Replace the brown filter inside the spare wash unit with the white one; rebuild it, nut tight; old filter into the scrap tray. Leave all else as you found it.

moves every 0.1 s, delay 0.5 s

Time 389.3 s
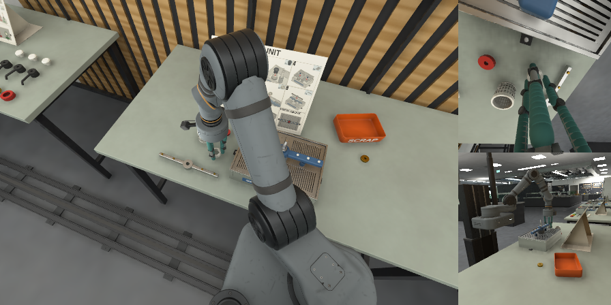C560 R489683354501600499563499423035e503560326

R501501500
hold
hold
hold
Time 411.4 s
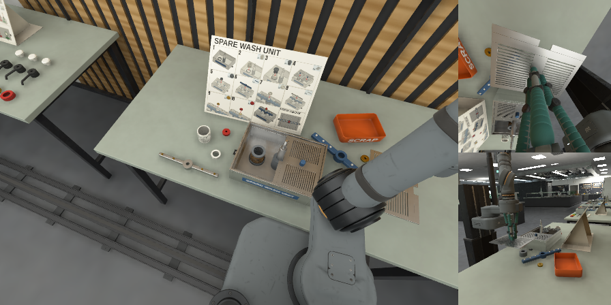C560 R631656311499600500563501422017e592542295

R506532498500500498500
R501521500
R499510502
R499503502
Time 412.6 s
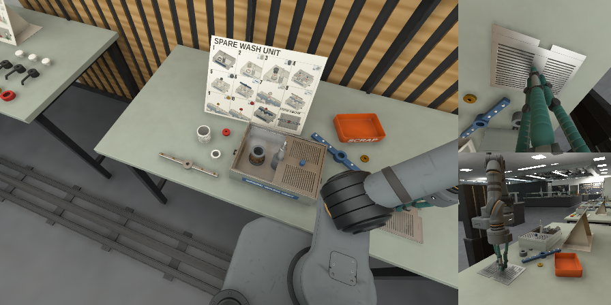C560 R647683305500600500563500422017e617559298

hold
hold
hold
hold
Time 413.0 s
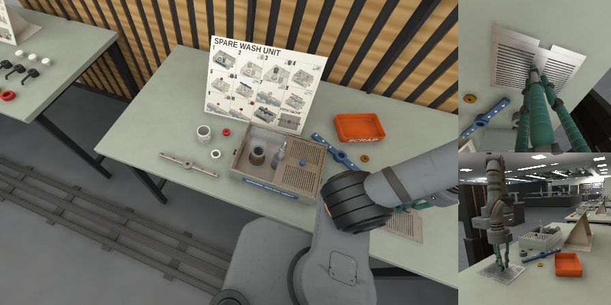C560 R647683305500600500563500423041e617559298

hold
R498491501
R494476502
R487463505
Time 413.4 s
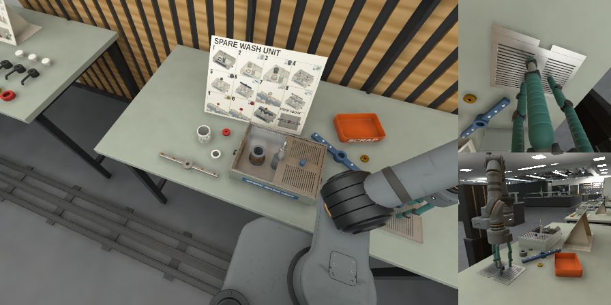C560 R647684305500600500563500423068e617559298

R477458508
R469459512
R463463514
R460467515
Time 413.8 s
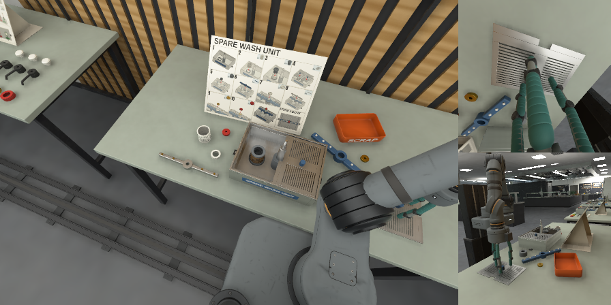C560 R645677306500600500563500422068e613556297

R457469516
R456472517
R455474517
R453476518
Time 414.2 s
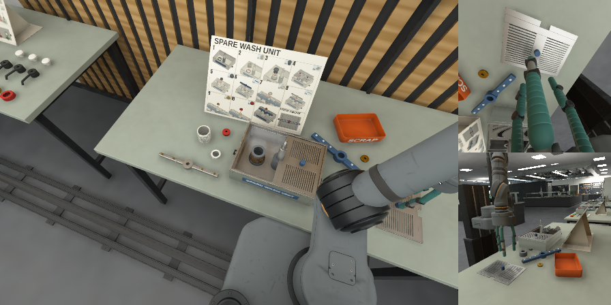C560 R632659311501600500563500423068e595544296

R452478518
R452481519
R451482519500500501500
R450484519
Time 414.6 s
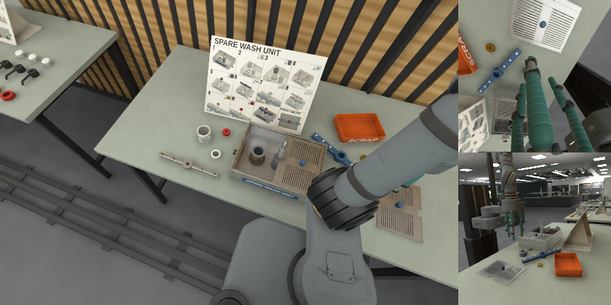C560 R615648317501600500563500422068e574538295

R450486518
R450488519
R450490520
R450493520
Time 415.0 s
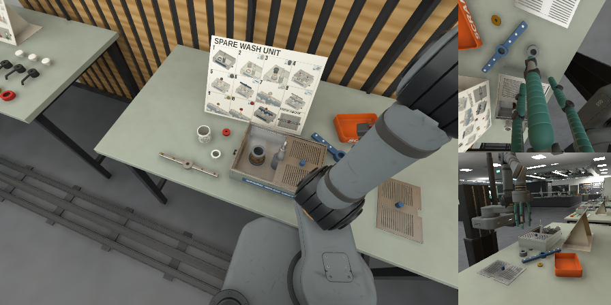C560 R595639325501600500563499422068e555536291

R449495520
R449499519
R449503520
R451510519
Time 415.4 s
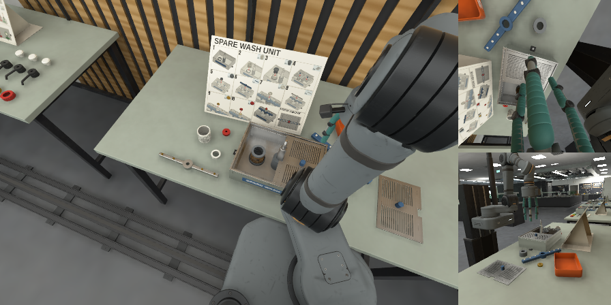C560 R570633334501600500563499422068e544536288

R452517519
R457525517
R464535514
R475543510
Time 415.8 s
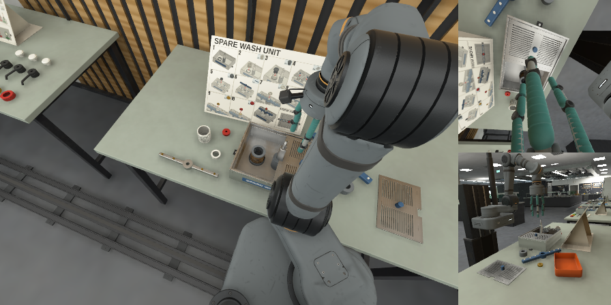C560 R548634343501600499563499422068e536536290

R488548506
R497544503
R500534501
R501521500
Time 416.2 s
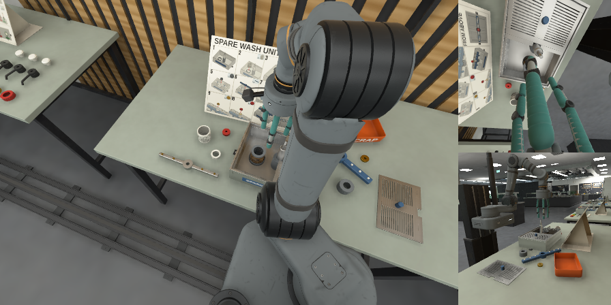C560 R532644349501600499563498422068e530539300

R501509500
hold
R501500500
hold
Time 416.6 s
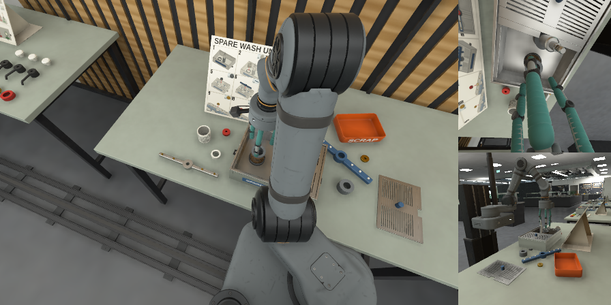C560 R528662350501600499563499422068e528544312

R501505500
R501514500
R500520500
R500521500e498511512
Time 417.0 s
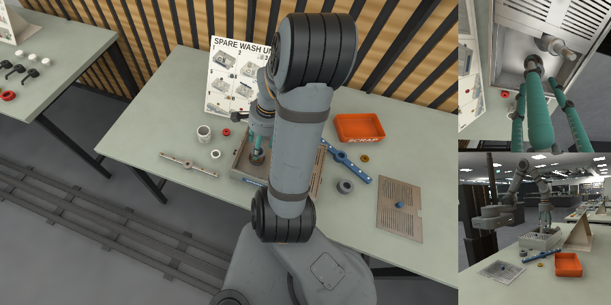C560 R528665350500600500563500422068e528545313

R500515499e497509507
R500506499
hold
hold
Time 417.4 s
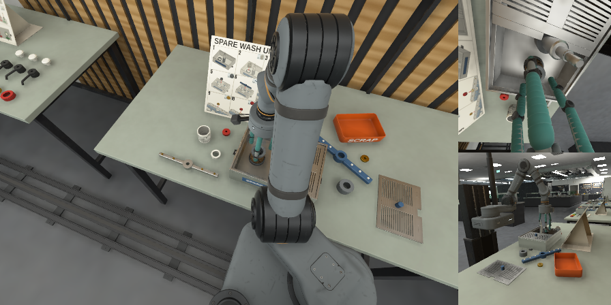C560 R529671350500600499563499422068e528547317

hold
R500500500500500500460
R500500500500500500460
R500500500500500500460
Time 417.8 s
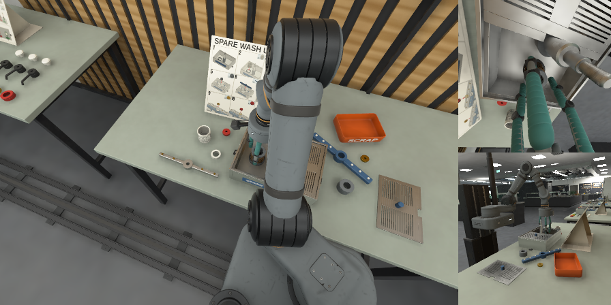C560 R529674350500600500563500422068e527550319

R500500500500500500460
R500500500500500500460
R500500500500500500490
R500500500500500500490
R500500500500500500490
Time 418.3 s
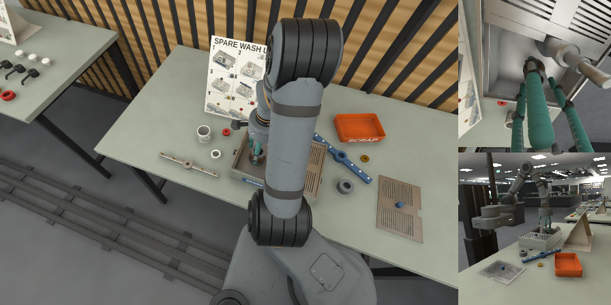C560 R529674350500600500563500422061e527550319

R500493500500500500490
R500482500500500500490
R501470500
R501461500
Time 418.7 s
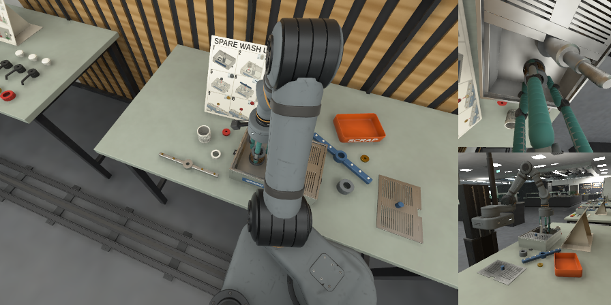C560 R529674350500600500563500422051e527550319

R499460500
R497467500
R486476503
R469484508
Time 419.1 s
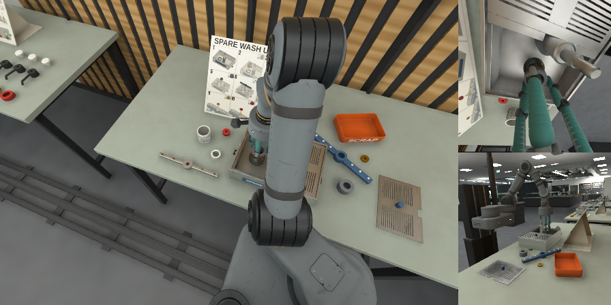C560 R529668350500600500563500423050e527546313

R455490511
R449496512
R449499513
R450502513
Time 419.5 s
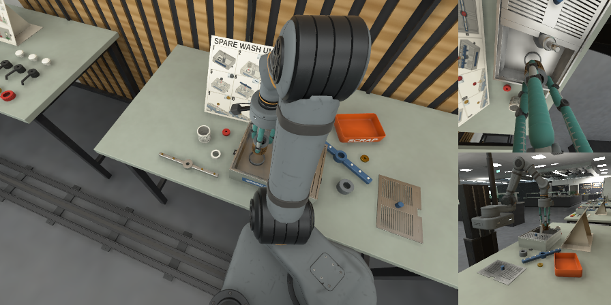C560 R528653350500600500563500422050e527541304

R450504513
R449506512
R450508512
R451511512
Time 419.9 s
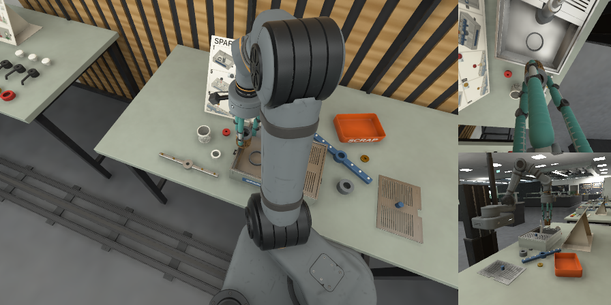C560 R506649355501600499563499423050e517544307

R452514512
R453517512
R456522512
R459529511
